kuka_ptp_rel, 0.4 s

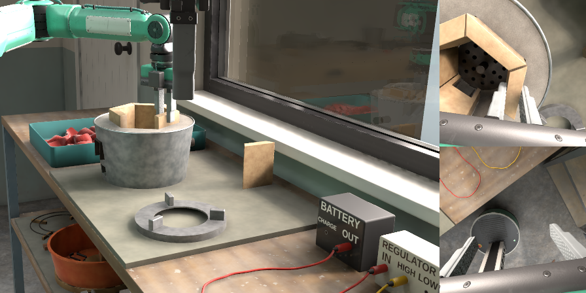R joints -22 136 38 107 -48 84 -141, 496 -293 399, 0 0 -100, 0 -100 0, 110. L joints 112 83 -111 115 92 -90 86, 466 475 174, 1 1 -100, 82 -57 1, 20. Torso joints 623. Base. Camera 488 -933 507, 8 96 -28, 100 -7 3

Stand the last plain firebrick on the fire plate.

L: PTP_REL {A1 -0.04, A2 0.01, A3 0.01, A4 0.05, A5 0.02, A6 0.01, A7 0.03}
L: GRIP(38.6)
